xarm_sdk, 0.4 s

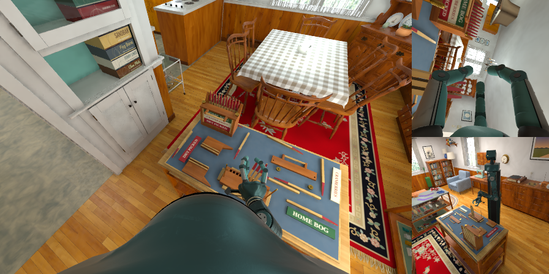R 375 -179 1139, 99 -10 4, -6 -19 98, 32, tips 0 -25 153, 21 12 153, -21 12 153. Base. Camera 103 0 1679, 59 1 -81, 1 -100 0
arm.set_servo_cartesian([374.7, -179.1, 1139.2, 87.7, -11.0, 84.9])
arm.set_gripper_position(186)
arm.move_thumb(0.0, -24.8, 152.7)
arm.move_index(21.1, 12.2, 152.6)
arm.move_middle(-21.1, 12.2, 152.6)
base.move(0.0, 0.0, 0.0)

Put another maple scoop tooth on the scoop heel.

arm.set_servo_cartesian([442.6, -145.2, 1162.8, 94.8, 7.8, 107.7])
arm.set_gripper_position(189)
arm.move_thumb(0.0, -25.4, 152.6)
arm.move_index(21.7, 11.8, 152.7)
arm.move_middle(-21.7, 12.2, 152.5)
base.move(-0.3, 0.0, 0.0)
